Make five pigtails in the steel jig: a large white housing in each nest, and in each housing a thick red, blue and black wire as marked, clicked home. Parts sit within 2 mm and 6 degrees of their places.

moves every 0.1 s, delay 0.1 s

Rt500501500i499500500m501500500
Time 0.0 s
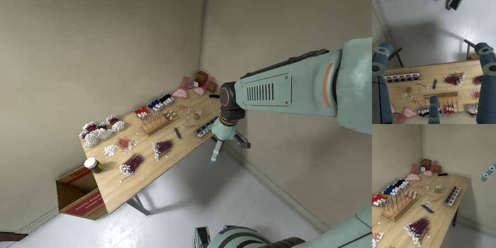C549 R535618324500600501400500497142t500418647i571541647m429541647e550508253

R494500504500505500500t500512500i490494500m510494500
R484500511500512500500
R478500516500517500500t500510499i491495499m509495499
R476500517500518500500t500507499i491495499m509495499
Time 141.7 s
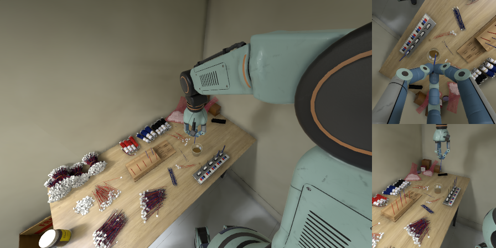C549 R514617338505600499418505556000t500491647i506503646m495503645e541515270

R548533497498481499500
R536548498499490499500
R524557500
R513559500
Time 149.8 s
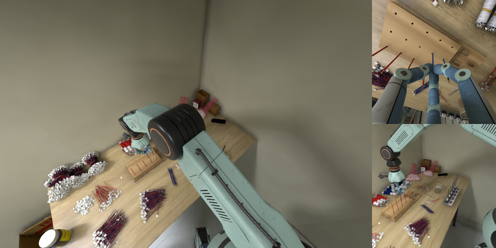C549 R443669346503600500577498564000t500491646i506503645m494503646e495561297

hold
R500488501
R500473501
R500456502
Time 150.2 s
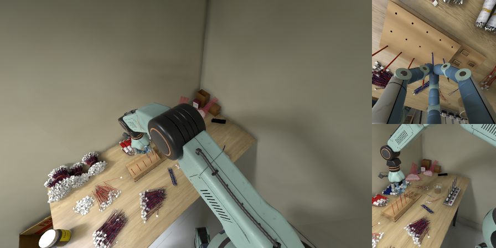C549 R443668346503600500577498564000t500491646i506503645m495503645e496560296

R500445502
R501439502
R504437502
R507437502
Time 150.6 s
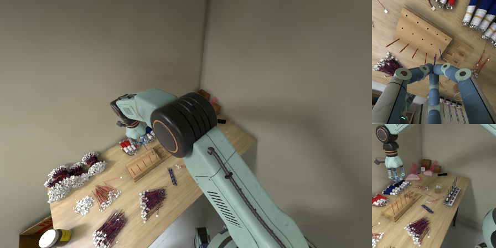C549 R443645347502600501577498564000t500491647i506503645m495503645e500549292

R512440500500499499500
R528455495499492499500
R544473491499484499500
R556487488498476500500
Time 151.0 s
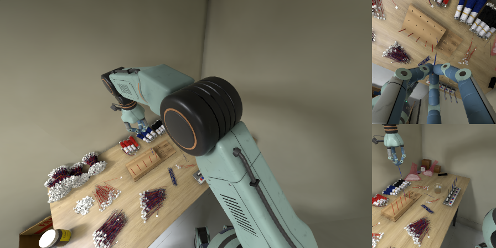C549 R450620347503600501573497568000t500491647i506503645m495503645e508537287

R561495486498470499500
R562500485498466499500
R562501485497463499500
R562500486497462499500
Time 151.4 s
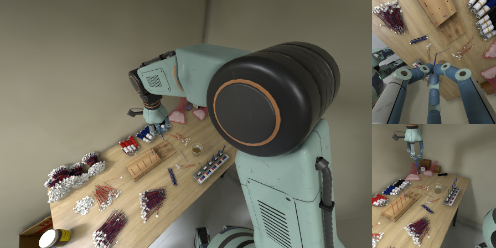C549 R476617341503600500538499592000t500491647i506503645m495503645e525523278

R560500486498462499500
R559501486497462499500
R558505486497461499500
R554518487497461499500
